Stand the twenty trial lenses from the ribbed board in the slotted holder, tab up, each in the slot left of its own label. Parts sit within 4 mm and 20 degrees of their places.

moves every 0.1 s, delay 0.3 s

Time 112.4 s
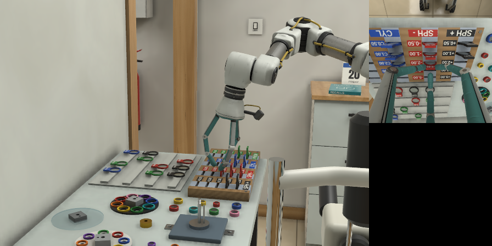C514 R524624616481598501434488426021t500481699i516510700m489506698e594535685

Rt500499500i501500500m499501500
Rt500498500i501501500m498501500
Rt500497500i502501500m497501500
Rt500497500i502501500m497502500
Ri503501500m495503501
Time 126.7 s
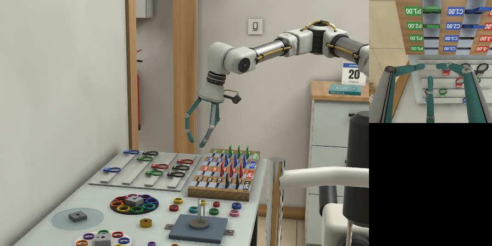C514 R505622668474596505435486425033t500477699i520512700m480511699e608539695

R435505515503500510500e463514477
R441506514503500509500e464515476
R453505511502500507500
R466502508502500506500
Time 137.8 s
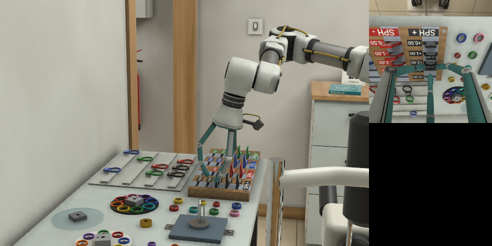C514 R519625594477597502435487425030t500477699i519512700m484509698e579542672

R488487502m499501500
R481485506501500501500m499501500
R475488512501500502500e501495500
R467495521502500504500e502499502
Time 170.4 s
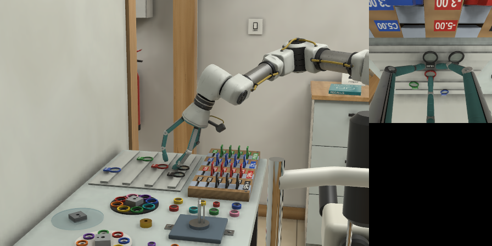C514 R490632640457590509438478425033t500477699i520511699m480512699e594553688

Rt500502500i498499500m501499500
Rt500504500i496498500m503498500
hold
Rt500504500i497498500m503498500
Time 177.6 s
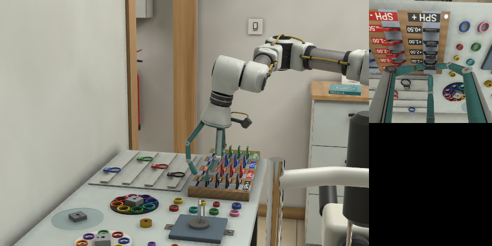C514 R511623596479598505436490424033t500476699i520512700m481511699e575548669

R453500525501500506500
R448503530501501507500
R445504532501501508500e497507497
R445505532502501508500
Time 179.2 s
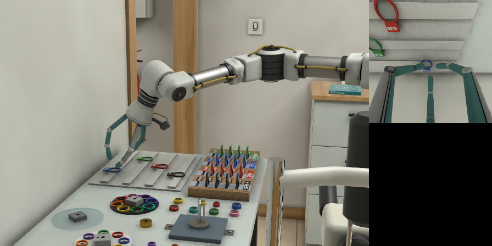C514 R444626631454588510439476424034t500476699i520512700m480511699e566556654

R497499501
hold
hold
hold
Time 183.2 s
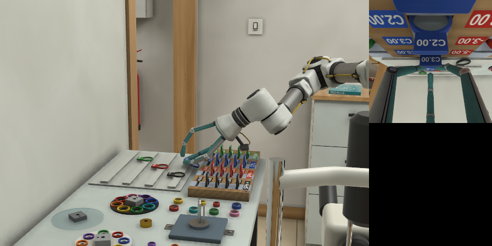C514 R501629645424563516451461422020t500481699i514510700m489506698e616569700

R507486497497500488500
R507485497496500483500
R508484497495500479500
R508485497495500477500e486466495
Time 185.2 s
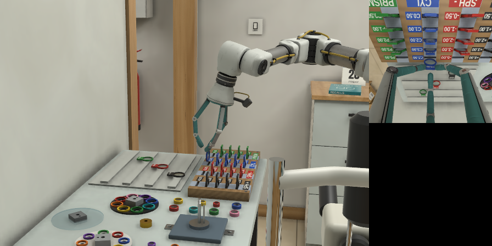C514 R515618642473596505435486425020t500481699i514510700m489506698e606547695

R501502499499493497500
R501504499
R501505499
R500506499
R500506499
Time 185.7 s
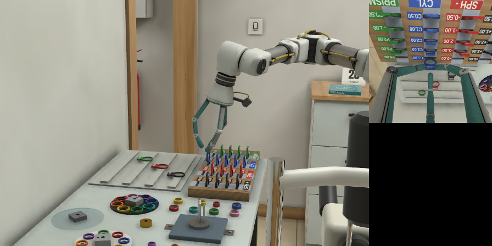C514 R515618642475597503439487422020t500481699i514510700m489506698e606547695

R500506499
R501506498
R501507498
R501507498
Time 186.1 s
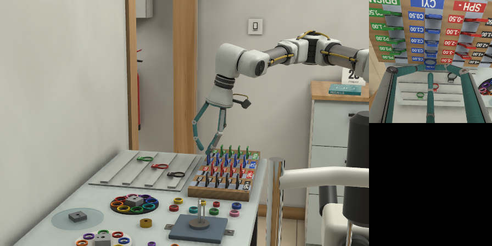C514 R515621642476597503440487421020t500481699i514510700m489506698e606548695

R501507499
hold
hold
hold
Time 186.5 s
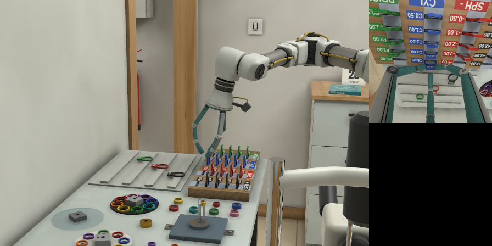C514 R515623642476597503440487421020t500481699i514510700m489506698e606549695

Rt500504499i497494498
Rt500501500i499498499
Rt500499500i501500500
Rt500499500i501501500m499501500
Rt500498500i502501500m498501500
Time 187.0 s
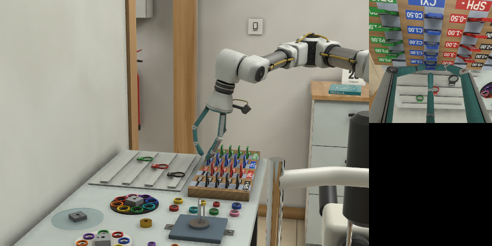C514 R515624642475597503440487421020t500480699i515510700m489506698e606549695

Rt500498500i502501500m497502500
Rt500497500i503501500m497502500
Ri504501500m494503501
Rt500499500m494503501
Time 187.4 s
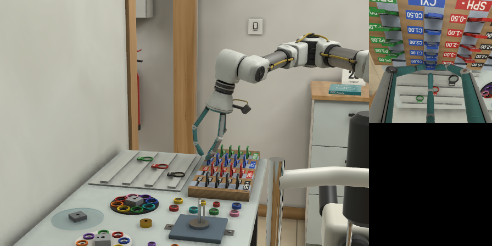C514 R515624642476597503440487421024t500478699i516512700m488507698e606549695

Rt500501500
R500498499t500501500i500499500
R495493500
R488487502
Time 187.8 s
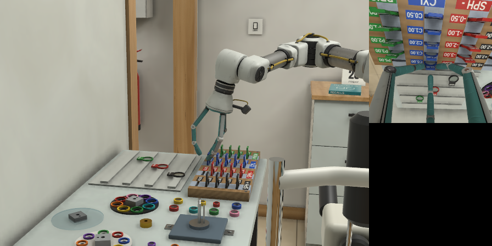C514 R515624642475597503440487421033t500476699i520513700m482510699e606549695

R478485505500500501500
R469488509500501502500m499501501e487494492
R458495515501501504500
R448501520501502506500
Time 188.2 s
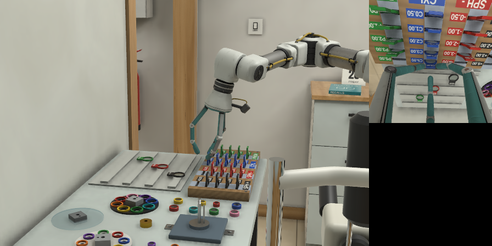C514 R513622642475597503440487421033t500477699i520512700m481511699e604548694

R440505524502502508500
R437508526502503509500
R436508527502503509500e474510482
R436508526502503509500
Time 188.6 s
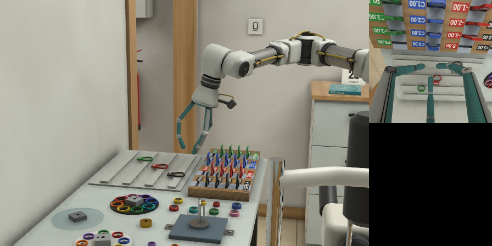C514 R499621647472596503439485422034t500477699i520512700m480512700e598549690

R439508525503502508500
R444507523503502508500
R455506518502502507500
R468503513
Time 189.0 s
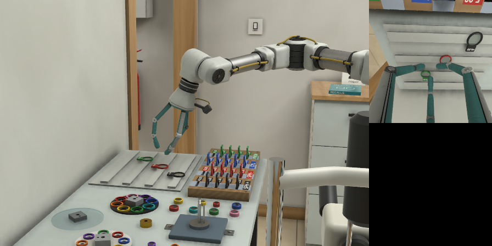C514 R478624656464593506438481424034t500477699i520512700m480512700e589552684

R482501507501501504500
hold
R498499500
hold
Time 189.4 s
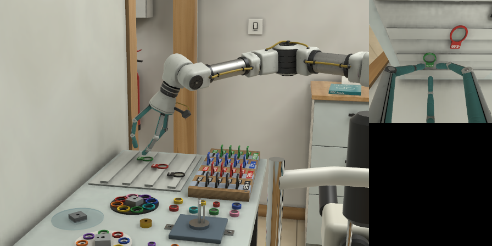C514 R463626662458591508438478425034t500477699i520512700m480512700e583555678

hold
R500503499
R499508499
R498514498e494505495
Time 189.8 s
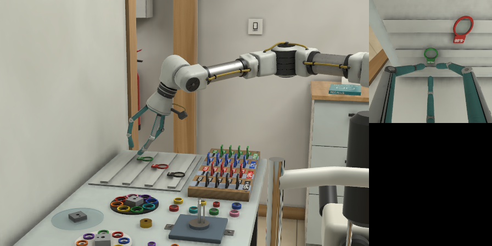C514 R461626663457590509438478425034t500477699i520512700m480512700e583555678

R498516498
R499515498
R501511498
R501506498
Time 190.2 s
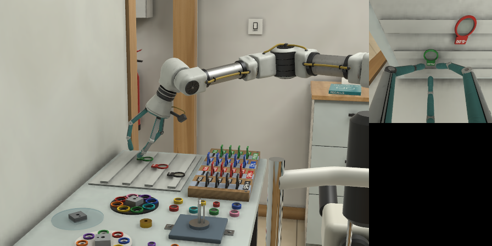C514 R460630663457590509438478425034t500477699i520512700m480512700e582556677

hold
hold
Rt500502500i497498500m503498500
Rt500504500i495497500m505497500
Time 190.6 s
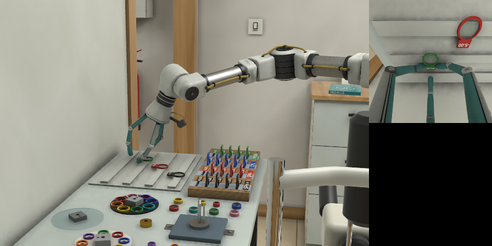C514 R460633663457590509438478425033t500477699i520511700m480512700e582558677

Rt500504500
Rt500500501i499499499m501499499
Rt500503499i495496498m504497498
hold
R501498499t500505498i494495498m504498499
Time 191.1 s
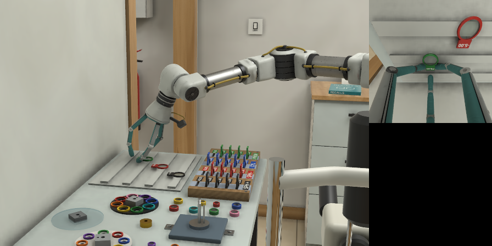C514 R460633663457590509438478425026t500480699i516510700m484509700e582558677

R502492499501500502500t500504499i496495499
R506484499501500505500
R516480501502500508500
R530480503502500510500
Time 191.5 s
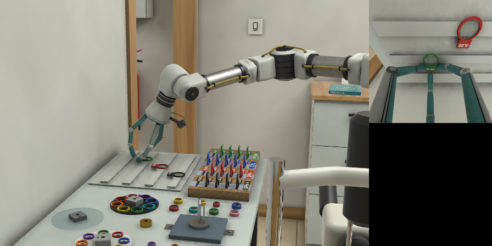C514 R460633663457590509438478425021t500481699i515510699m488507698e582558677

R546485505503500512500
R559489507503500513500
R568494507503500513500e572509544
R571496507502500512500i497494498
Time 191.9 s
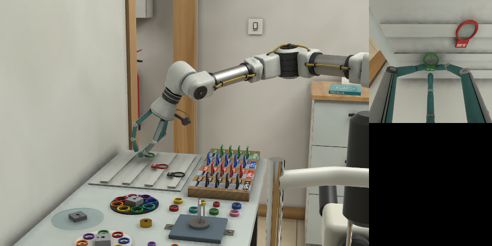C514 R465627664449586511440474424021t500480699i515510700m489507698e592557686

R569498506502500511500
R565501505502499510500
R555506502502499510500
R544511498502500509500
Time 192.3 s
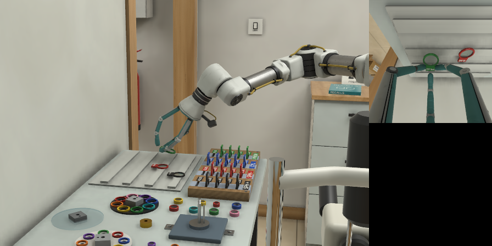C514 R485625667438577514444468423021t500480699i515510700m489507698e615560700

R530513495501500506500
R520512494
R513505495
R510497497
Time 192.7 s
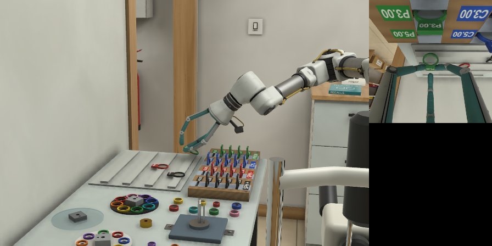C514 R502627668430569515448464422021t500480699i515510699m489507698e631565705

R508491498500500497500
R508487498499500493500
R508485497497500487500e493480500
R509483496496500481500
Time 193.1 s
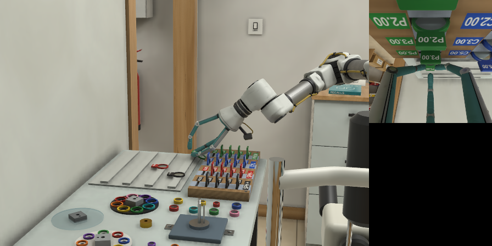C514 R507629667428568515449463422021t500480699i515510699m489507698e634565705

R510483496495500477500
R511483496495500474500
R512485496494500474500
R514486495494500474500
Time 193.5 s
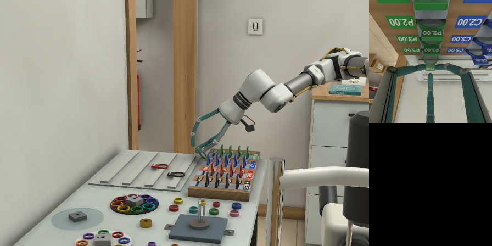C514 R510625667439578513444469423021t500480699i515510699m489507698e630559705

R517487494494500474500
R518488493495500476500
R515488494497500487500
R510488496500500499500
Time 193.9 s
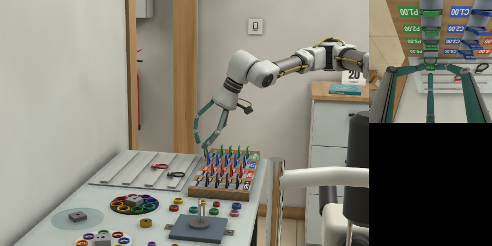C514 R515622666463593508437481425021t500480699i515510699m489507698e622551702

R505491498
R503494499
R500497499501500502500
hold
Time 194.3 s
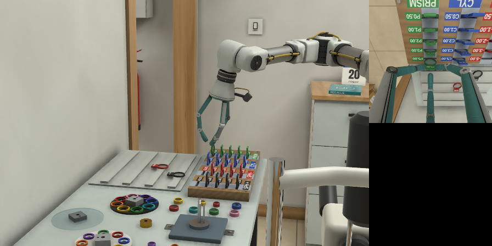C514 R520619664476597505435488425021t500480699i515510699m489507698e621549702

hold
hold
R500500498499498498500
R500501498498496495500
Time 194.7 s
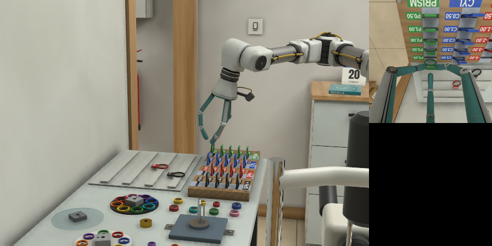C514 R520618664473596506435487425021t500480699i515510699m489507698e621549702

R499502498498495494500e492496497
R499504499
R500505499
R501506499
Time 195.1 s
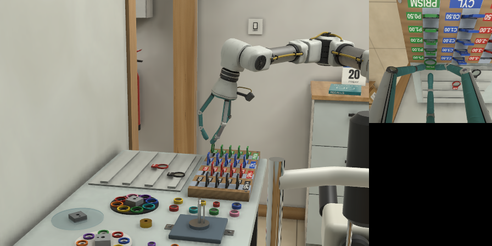C514 R520618664476597504436487424021t500480699i515510699m489507698e620549701

R501506499
R501506498
R501507498
R501506498
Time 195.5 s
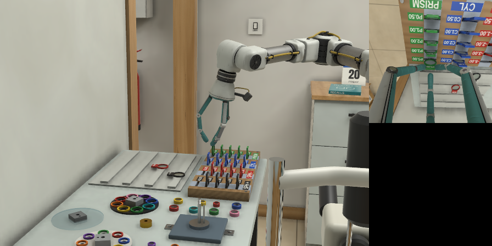C514 R520620664478598503438489422021t500480699i515510699m489507698e619549701

R501507499
R500506499
hold
hold
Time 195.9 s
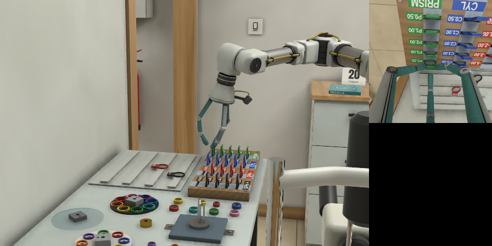C514 R520623664478598503438489422021t500480699i515510699m489507698e619550701

R501500499
hold
hold
hold
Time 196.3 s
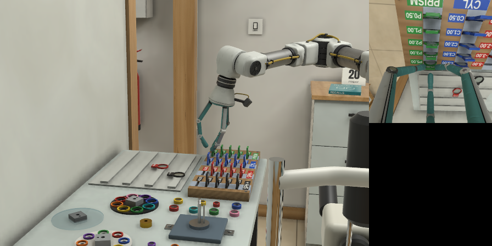C514 R520624664478598503438489422021t500480699i515510699m489507698e619550701

hold
hold
R501500499
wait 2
Rt500502499i499497499
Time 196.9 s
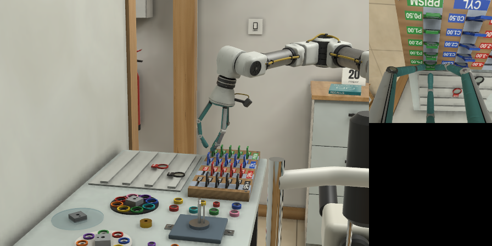C514 R520625664478598503438489422021t500480699i515510699m489507698e619550701

Rt500501500i500499500
Rt500499500i501500500m499500500
Rt500498500i501500500m498501500
Rt500497500i502501500m497502500
Rt500497500i502501500
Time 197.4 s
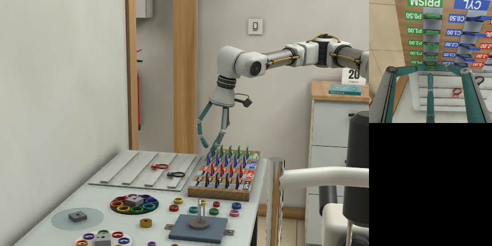C514 R520625664478598503438489422022t500480699i516511699m489507698e619550701

Ri503501500m497502500
Rt500500501m495503501
R498496499t500501500
R493490500i501500500m496502501
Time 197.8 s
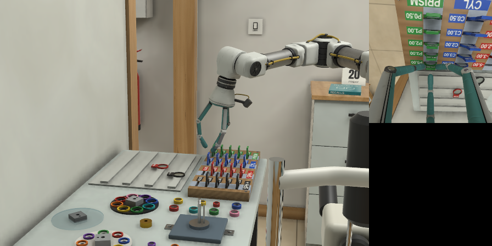C514 R520625664478598503438489422029t500476699i518512699m485509698e619550701

R486486500m498501501
R479485498501500501500t500499500
R471489492501501503500
R462496483501501505500e471498487
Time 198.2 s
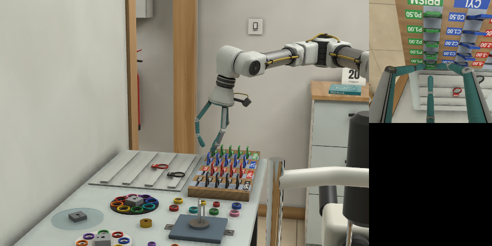C514 R518623664478598503438489423033t500477699i520512699m480511699e617550701

R454502476502502507500
R449507470502502509500
R446508467502502510500
R445509467502502511500
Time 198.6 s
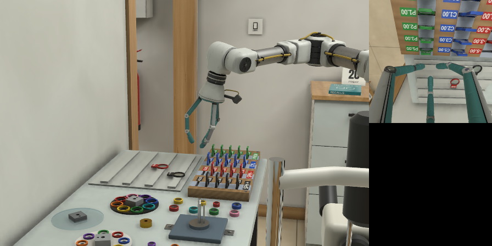C514 R507621661475597504437487423034t500476699i520512699m480512699e609549697

R446508468502502510500
R450508470502502510500e463510474
R457506474502501508500e470507477
R469505480502501507500e479505483
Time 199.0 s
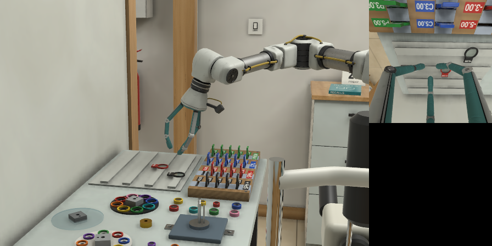C514 R489624651465593507437482424034t500476699i520512699m480512699e595552689

R480502487
R490500493
hold
hold
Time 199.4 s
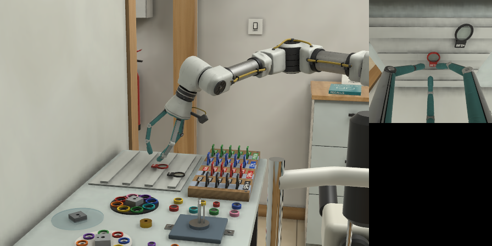C514 R476626644458590509438479425034t500476699i520512699m480512699e587553682

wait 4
R501498499
hold
hold
R499503499
R498508499
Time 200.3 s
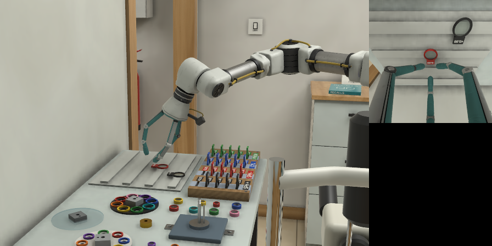C514 R475626643457590509438478425034t500476699i520512699m480512699e586553681

R497514499
R497516500
R498515500500500501500
R499511499
R500506499
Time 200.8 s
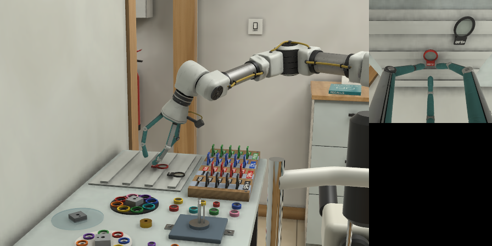C514 R474630644458590509438478425034t500476699i520512699m480512699e585555681

hold
hold
Rt500502500i498499500m502499500
Rt500504500i496497500m504498500
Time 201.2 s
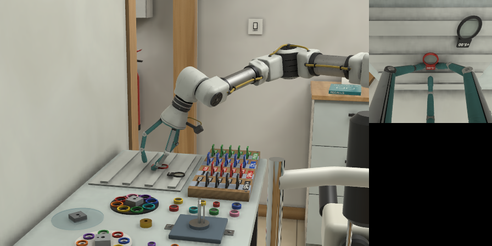C514 R473633644457590509438478425034t500476699i520512699m480512699e585557681

Rm504498500
Rt500504500i496498500m504498500
Rt500502500i497498499m503498499
Rt500503499i495497498m504498498
R501497498t500504499i494495498m504497499
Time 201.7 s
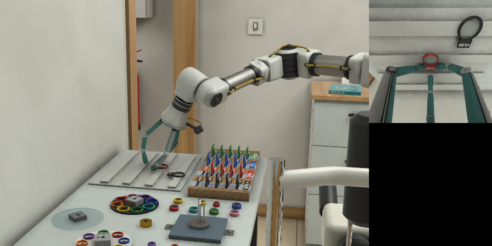C514 R473633644457590509438478425027t500480699i517510700m484510699e585557681

R502491497501500502500t500505499
R505484494501500505500i496495499
R511480485502500509500i497494499
R519481474503500512500
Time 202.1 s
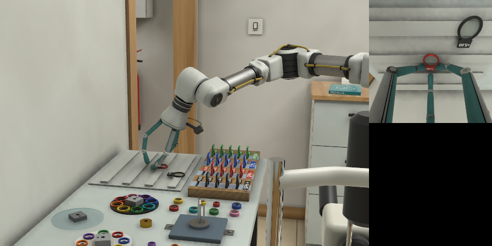C514 R473633644457590509438478425021t500481699i515510699m488507698e585557681

R528485458504500514500
R534490447504500516500e507510506
R536495444504500516500
R536499448503500516500
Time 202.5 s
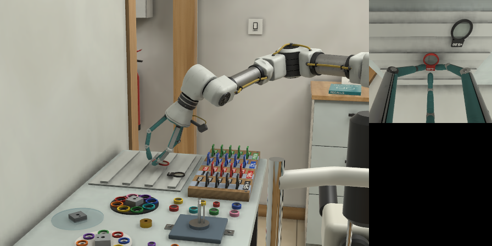C514 R477627639448585511440474424020t500481699i516510700m489506698e589557684

R534505460502500514500
R532510472502500511500
R526513485501500507500
R519512492
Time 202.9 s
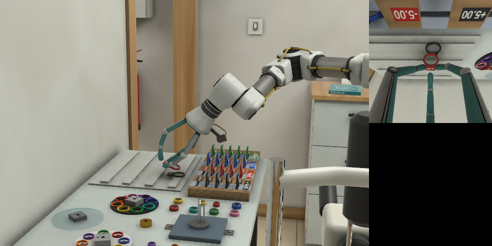C514 R487625623434574515445467423020t500481699i516510700m489506698e589562684

R513505495
R510497496
R509491497500500497500e503489504
R508488497499500494500
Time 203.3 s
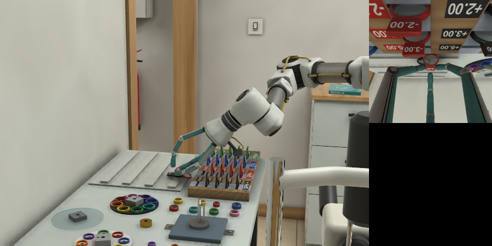C514 R494629618429568515448463423020t500481699i516510700m489506698e591568685

R508485498497500487500
R509484497496500481500
R509482497495500476500
R511483496495500475500
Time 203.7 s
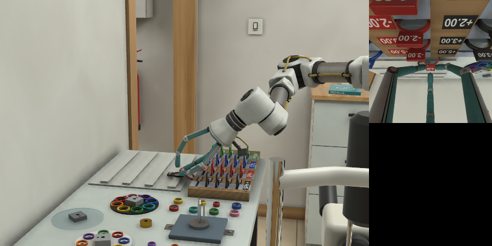C514 R497627617431571515447465423020t500481699i516510700m489506698e591564685

R512484495494500474500
R514486495494500474500
R517487495494500474500
R519488495495499476500e492481491
